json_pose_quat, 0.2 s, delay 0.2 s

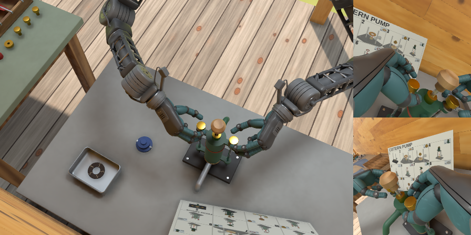R 559 31 230, -34 75 -57, 92 40 -3, 36, tips 15 21 124, 23 72 125, 6 73 125, -10 41 66. L 567 141 232, 26 -82 -51, -96 -29 -2, 36, tips 15 -21 124, 24 -72 125, 6 -73 125, -10 -41 66. Base. Camera 984 139 1174, -41 -17 -90, -34 94 -3
{"right": {"position": [0.559, 0.031, 0.230], "rotation": [0.397, -0.491, -0.736, -0.244], "gripper": 0.036, "thumb": [0.015, 0.021, 0.124], "index": [0.023, 0.072, 0.125], "middle": [0.006, 0.073, 0.125], "ring": [-0.010, 0.041, 0.066]}, "left": {"position": [0.567, 0.141, 0.232], "rotation": [0.288, 0.694, -0.522, 0.404], "gripper": 0.036, "thumb": [0.015, -0.021, 0.124], "index": [0.024, -0.072, 0.125], "middle": [0.006, -0.073, 0.125], "ring": [-0.010, -0.041, 0.066]}, "base": [0.000, 0.000, 0.000]}

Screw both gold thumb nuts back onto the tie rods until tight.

{"right": {"position": [0.560, 0.031, 0.231], "rotation": [0.447, -0.431, -0.738, -0.264], "index": [0.023, 0.071, 0.125]}, "left": {"rotation": [0.298, 0.692, -0.502, 0.425], "gripper": 0.037}}
